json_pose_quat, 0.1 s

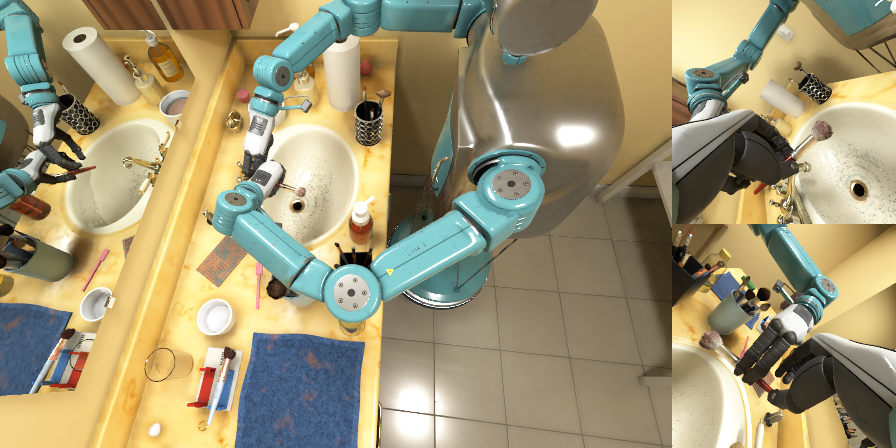R 587 126 194, 24 23 -94, 12 96 26, 20, tips 15 29 124, 21 64 125, 4 64 125. L 546 143 159, 14 -34 -93, 23 92 -30, 7, tips 16 -35 124, 20 -58 125, 5 -58 126. Base. Camera 274 541 859, 14 -40 -91, -98 -15 -8
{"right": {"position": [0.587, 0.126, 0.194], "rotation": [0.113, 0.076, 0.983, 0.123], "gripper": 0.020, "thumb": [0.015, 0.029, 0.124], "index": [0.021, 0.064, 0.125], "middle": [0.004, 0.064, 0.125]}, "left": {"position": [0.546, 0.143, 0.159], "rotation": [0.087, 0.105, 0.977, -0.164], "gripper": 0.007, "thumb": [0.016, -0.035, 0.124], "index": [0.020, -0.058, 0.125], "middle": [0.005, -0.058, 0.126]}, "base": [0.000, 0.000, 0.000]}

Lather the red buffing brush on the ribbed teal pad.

{"right": {"position": [0.580, 0.119, 0.220], "rotation": [0.112, 0.076, 0.983, 0.123], "index": [0.021, 0.064, 0.126]}, "left": {"position": [0.545, 0.145, 0.158], "rotation": [0.090, 0.097, 0.978, -0.160], "gripper": 0.000, "thumb": [0.016, -0.053, 0.118], "index": [0.020, -0.048, 0.122], "middle": [0.004, -0.051, 0.123]}}
